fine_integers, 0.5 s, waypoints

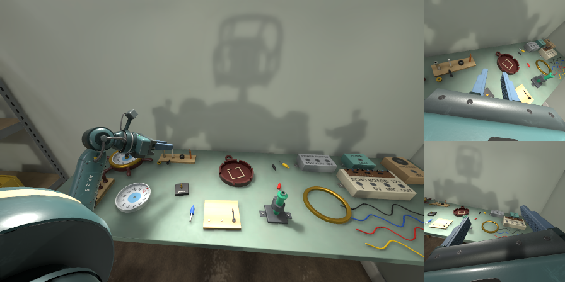R 323 -340 378, 87 48 -7, 47 -80 37, 110. L 455 415 226, 81 -29 -51, -25 -96 15, 30. Base. Head 28 34. Camera 107 42 566, 73 39 -55, 47 -88 0
32266,-33968,37810,-20249,-9589,-20859,11000,45504,41460,22630,25182,-2172,13973,3019,0,0,0,4921,5858

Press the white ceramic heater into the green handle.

32284,-33960,37817,-20251,-9590,-20856,11000,56413,52032,8987,29567,3506,12286,3019,-12,5,1,4912,5858
